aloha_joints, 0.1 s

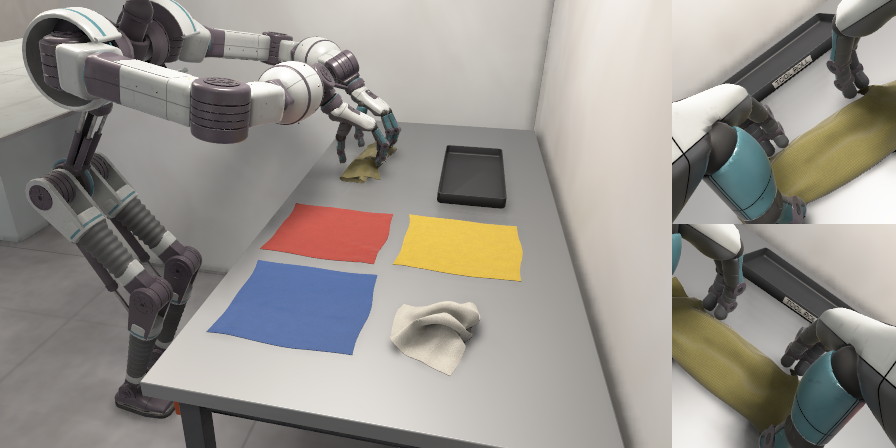R joints 114 23 -93 109 44 -77 85, 716 121 908, 3 7 -100, 99 13 4, 81, tips 21 7 153, 30 109 155, 6 109 154. L joints 94 66 -70 116 55 -58 45, 729 271 907, 4 -8 -100, -98 19 -6, 65, tips 21 -15 153, 30 -101 154, 5 -100 154. Torso joints 404. Base. Camera 1013 -1356 1435, -22 87 -44, 97 24 0
[1.642, 1.151, -1.222, 2.019, 0.965, -1.008, 0.783, 0.55, 0.021, -0.015, 0.153, 0.030, -0.101, 0.154, 0.005, -0.100, 0.154, 1.988, 0.404, -1.631, 1.896, 0.772, -1.343, 1.491, 0.68, 0.021, 0.007, 0.153, 0.030, 0.109, 0.155, 0.006, 0.109, 0.154, 0.404, 0.000, 0.000, 0.000]

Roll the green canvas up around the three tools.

[1.635, 1.150, -1.223, 2.018, 0.958, -1.002, 0.786, 0.59, 0.021, -0.013, 0.153, 0.030, -0.103, 0.154, 0.005, -0.102, 0.154, 1.981, 0.402, -1.634, 1.892, 0.765, -1.340, 1.491, 0.68, 0.021, 0.006, 0.153, 0.030, 0.110, 0.155, 0.006, 0.110, 0.154, 0.404, 0.000, 0.000, 0.000]
